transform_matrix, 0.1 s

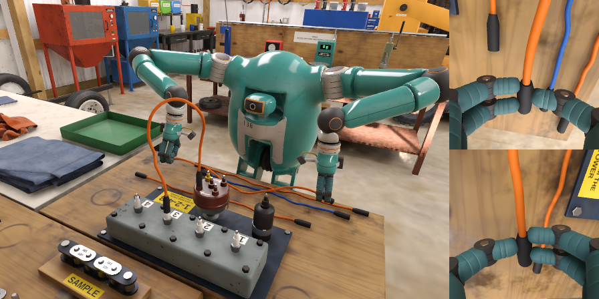R 415 -232 73, 12 -8 -99, 97 20 10, 9, tips 0 -14 130, 12 11 130, -12 13 132. L 382 298 78, 8 11 -99, -99 -7 -9, 10, tips 0 15 130, 12 -11 131, -12 -12 132. Base. Camera 1149 331 576, -81 -38 -44, -45 89 4
right matrix: -0.188 0.974 0.123 0.415 0.977 0.199 -0.083 -0.232 -0.106 0.105 -0.989 0.073; gripper: 0.009; thumb: 0.000 -0.014 0.130; index: 0.012 0.011 0.130; middle: -0.012 0.013 0.132
left matrix: 0.085 -0.993 0.083 0.382 -0.991 -0.075 0.115 0.298 -0.108 -0.091 -0.990 0.078; gripper: 0.010; thumb: 0.000 0.015 0.130; index: 0.012 -0.011 0.131; middle: -0.012 -0.012 0.132
base: 0.000 0.000 0.000

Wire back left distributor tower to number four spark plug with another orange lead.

right matrix: -0.127 0.986 0.106 0.420 0.983 0.112 0.143 -0.227 0.129 0.123 -0.984 0.092; gripper: 0.000; thumb: 0.000 0.002 0.119; index: 0.012 -0.002 0.124; middle: -0.012 -0.001 0.123
left matrix: 0.119 -0.987 0.109 0.386 -0.986 -0.131 -0.106 0.275 0.119 -0.095 -0.988 0.100; gripper: 0.000; thumb: 0.000 -0.001 0.120; index: 0.012 0.001 0.123; middle: -0.012 0.005 0.122
